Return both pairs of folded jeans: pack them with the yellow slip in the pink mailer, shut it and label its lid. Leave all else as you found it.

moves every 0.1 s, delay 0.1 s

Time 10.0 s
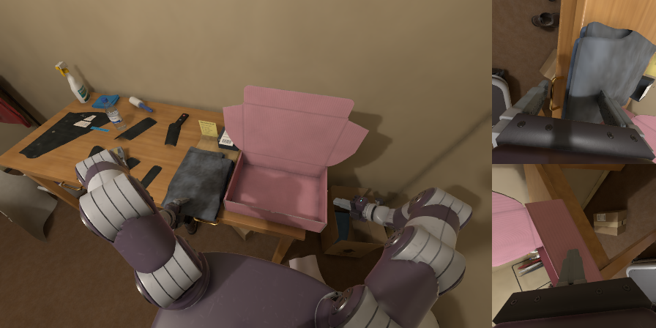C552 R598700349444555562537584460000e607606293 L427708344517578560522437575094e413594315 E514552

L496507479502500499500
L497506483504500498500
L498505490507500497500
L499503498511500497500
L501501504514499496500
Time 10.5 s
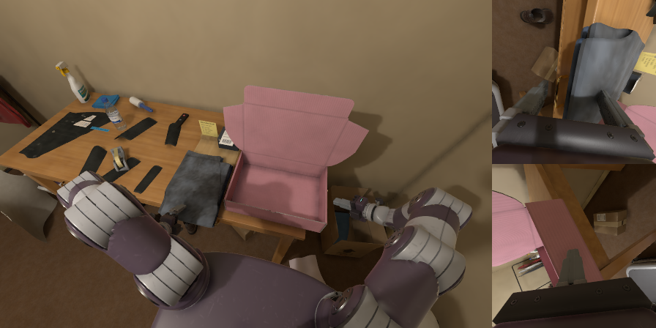C552 R598700349444555562537584460000e607606293 L426710338521568570519427565094e404602305 E514552

L502498509516499495500
L504496512517500495500
L504495513517500496500
L504495514517500495500
L504495514518500495500
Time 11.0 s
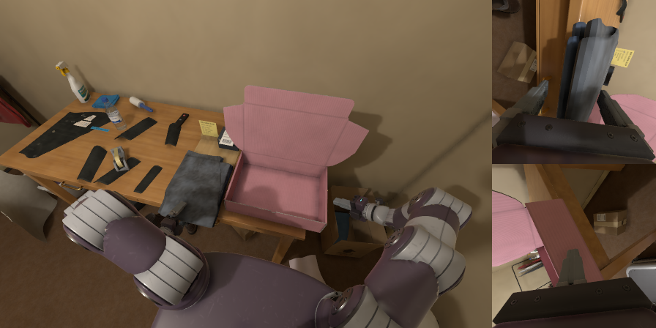C552 R598700349444555562537584460000e607606293 L427709344525543587512410541094e401615300 E514552

L504495513517500495500
L503496507511499497500
hold
hold
hold
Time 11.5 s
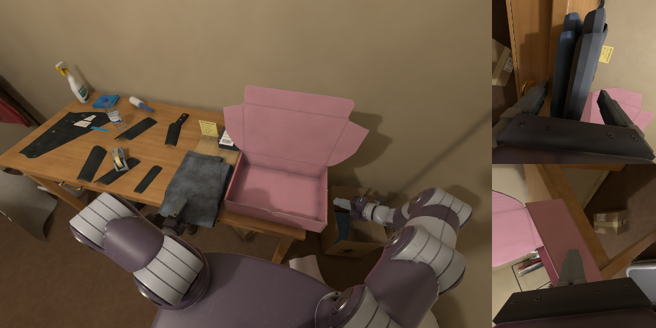C552 R598700349444555562537584460000e607606293 L429708348527524593506403523094e402626300 E514552

L500499500500500500460
L500499500500500500460
L500499500501500500460
L500500499500500500460
L500500499499500500460
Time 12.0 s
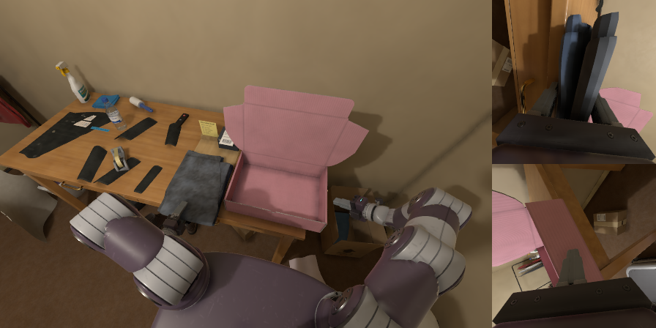C552 R598700349444555562537584460000e607606294 L429707349527523594506403522060e402626301 E514552

L500500499499500500460
hold
hold
hold
hold
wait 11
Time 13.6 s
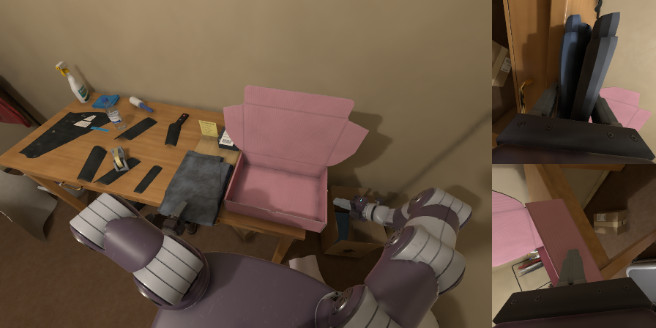C552 R598700349444555562537584460000e607607294 L429707349527522594506402521059e402627300 E514552

hold
hold
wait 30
L500487504493500502500
L500471507489500503500
L500461510489501503460
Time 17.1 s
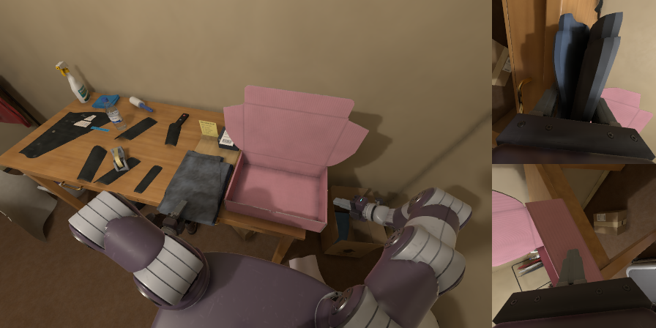C552 R598699349444555562537584460000e607607294 L429703349526527593507404526055e403624301 E514552

L500459511491501502460
L500454512493502502460
L499451513495504502460
L499447514496506502500
L498445515497506502500
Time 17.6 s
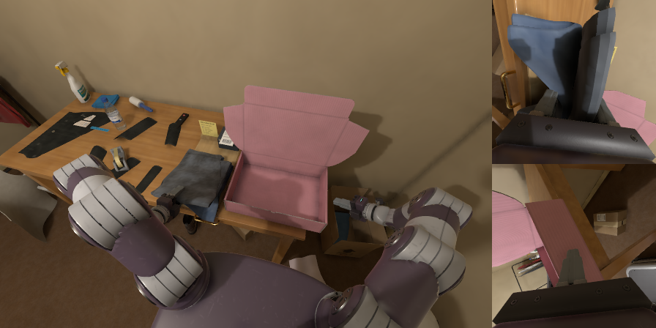C552 R598700349444555562537584460000e607606293 L429683354527547584514412545054e409590307 E514552

L498444515497507502500
L498443515498507502500
L498442515499507502500
L498442515499506502500
L498442515500508502500
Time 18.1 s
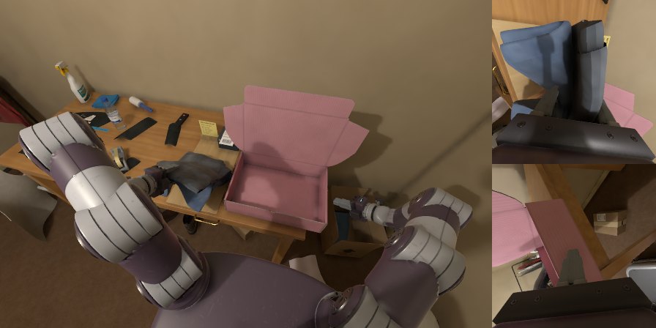C552 R598700349444555562537584460000e607606293 L428656362535560572525420554054e422559303 E514552

L499441515501509501500
L499441515503510501500
L499440516504510501500
L499439516504511501500
L500439515504511501500
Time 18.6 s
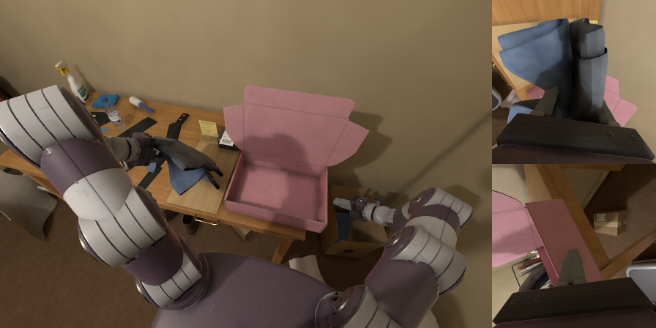C552 R598700349444555562537584460000e607606293 L428629369546566559539425554055e432544296 E514552

L502441514504511501500
L506445513505511500500
L517456509505513500500
L529468503505515500500
L539479497503517499500
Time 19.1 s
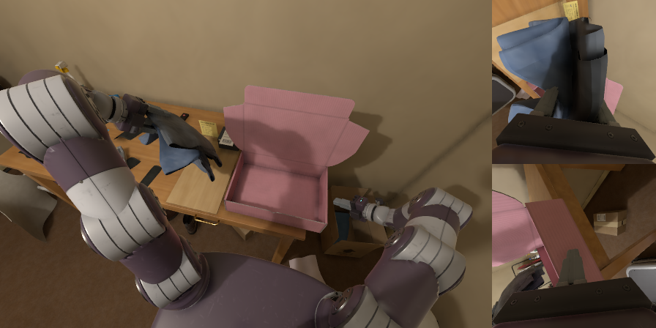C552 R598700349444555562537584460000e607606293 L432606374556569545554428544054e436540296 E514552

L545485494502518498500
L547488492502518498500
L546488492502518498500
L545488492502518497500
L545489493502518497500
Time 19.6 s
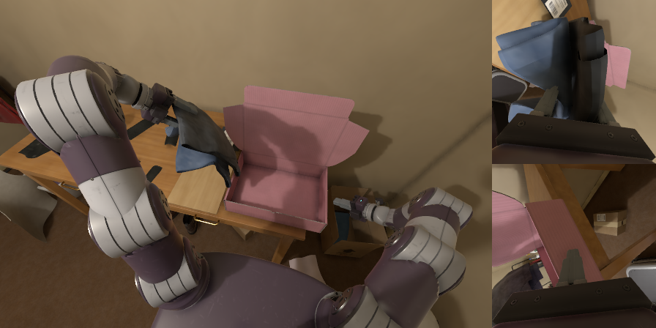C552 R598700349444555562537584460000e607606293 L455601371567571523567429524054e442539297 E514552

L546490493502516497500
L546492493501515498500
L547493493501513498500
L548495494500512497500
L549497496501510496500
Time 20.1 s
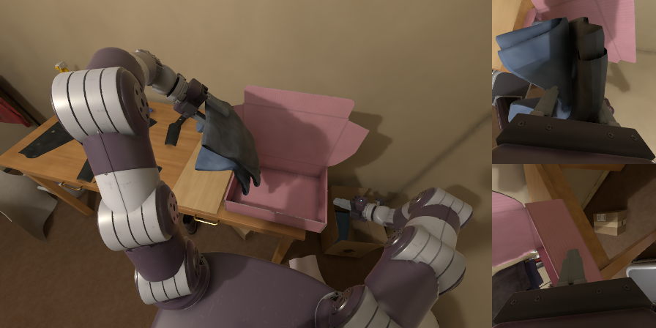C552 R598700349444555562537584460000e607606293 L480600368569572504572431504054e450539300 E514552

L549498496500509496500
L549498497500508497500
L549498496499509497500
L549499496500509497500
L549499497501508497500
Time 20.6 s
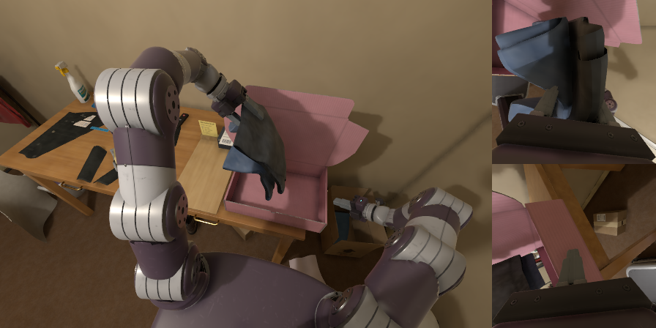C552 R598700349444555562537584460000e607606293 L506601367569572491572431492055e459541305 E514552

L548499496500508497500
L547499496499508496500
L544500497499506496500
L539502497500504497500
L531504497500502497500
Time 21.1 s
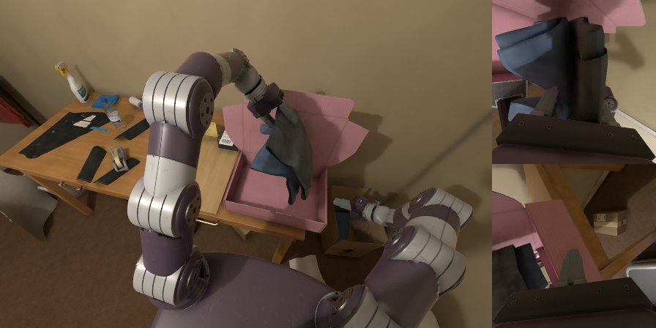C552 R597700349444555562537584460000e606606293 L531604365567573482570431482055e470546311 E514552

L523504496
L512501497
hold
hold
hold
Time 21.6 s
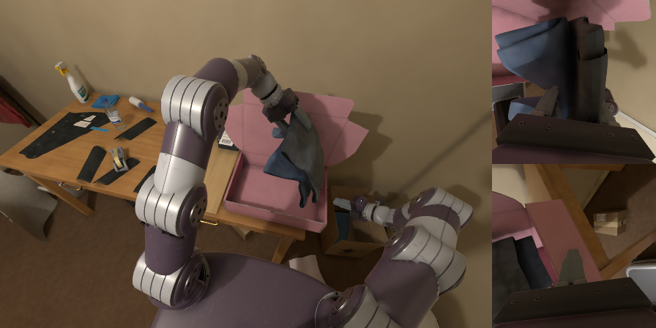C552 R597700349444555562537584460000e606606293 L540607364566572481570431481055e476548312 E514552

hold
hold
R485498502 L509511500
R472498504 L519527501
R472499505 L521535501
R481498503 L517533500
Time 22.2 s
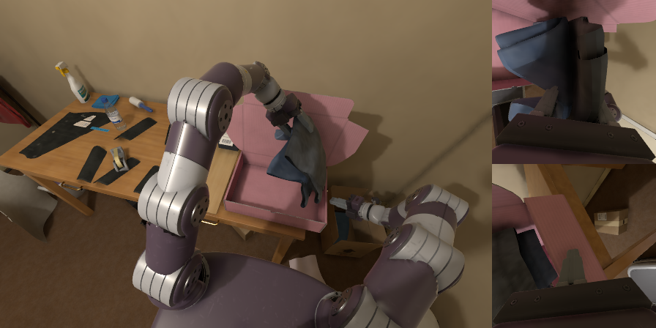C552 R592700350444555562537584460000e604605295 L544614365567572483570431480054e478551315 E514552

R490498500 L509531499
R495498499 L499530499
L484531502
L473528505
L467522506
